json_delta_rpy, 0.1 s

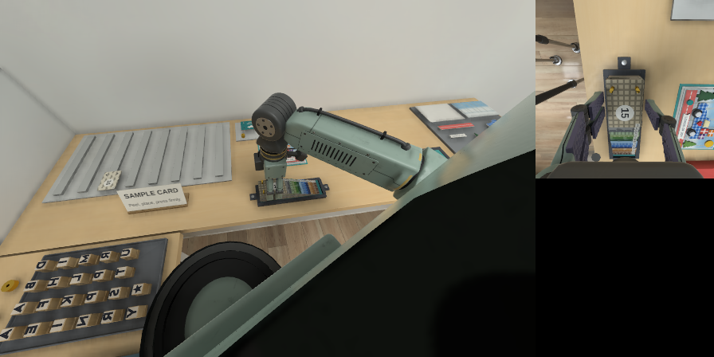R 455 -213 861, 1 0 -100, 91 -42 1, 65. Base. Head -33 55. Camera 216 -39 1324, 47 -31 -82, -55 -83 0

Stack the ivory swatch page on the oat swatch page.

{"arm": {"grip": 0.50}}
